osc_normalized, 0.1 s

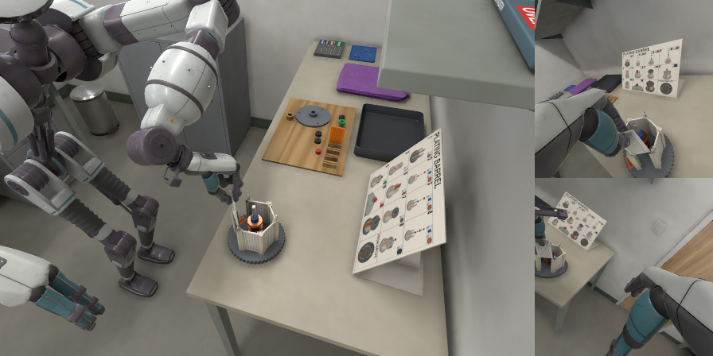R 515 -496 340, 0 0 -100, 100 0 0, 119, tips 21 -14 152, 30 130 154, 6 130 155. L 672 -117 213, 20 -5 -98, -64 -76 -9, 0, tips 22 -51 152, 25 -67 154, 9 -56 79. Base. Camera 915 -585 844, -20 65 -73, 96 27 -2

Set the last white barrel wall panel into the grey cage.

[0.000, 0.000, 0.000, 0.000, 0.000, 0.000, -1.00, 0.000, 0.000, 0.000, 0.000, 0.000, 0.000, 0.000, 0.000, 0.000, 0.007, -0.007, -0.019, 0.026, 0.017, 0.000, 1.00, 0.000, 0.000, 0.000, 0.000, 0.000, 0.000, 0.000, 0.000, 0.000, 0.000, 0.000, 0.000]
